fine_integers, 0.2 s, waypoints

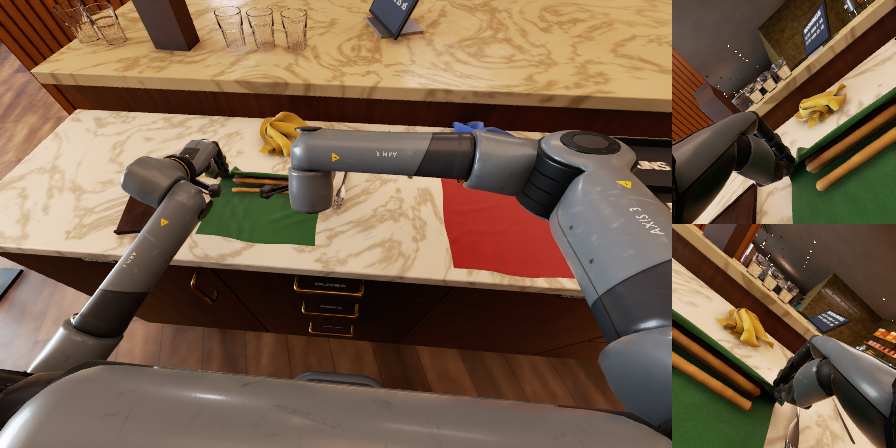R 587 91 51, 38 0 -93, 93 2 38, 0, tips 15 39 124, 24 51 125, 6 50 125, -13 48 120. L 583 329 51, 39 1 -92, -92 -1 -39, 0, tips 15 -40 124, 24 -49 124, 6 -50 126, -13 -48 121. Base. Head 5 56. Camera 121 6 529, 56 5 -83, 8 -100 0
58715,9076,5056,19921,20229,3932,0,1536,3930,12420,2378,5070,12493,560,5001,12504,-1262,4752,12050,58330,32934,5108,-20066,19894,-4007,0,1501,-3972,12362,2366,-4926,12448,560,-5003,12551,-1262,-4777,12127,0,0,0,828,9742

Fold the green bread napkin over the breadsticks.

57808,9112,4776,19587,19872,4536,0,1917,6398,11390,2287,3567,11828,560,4278,12146,-1262,4785,12048,57331,32862,4727,-19676,19522,-4508,0,1940,-6148,11419,2282,-3710,11913,560,-4094,12063,-1314,-4838,12108,-16,1,-2,829,9742
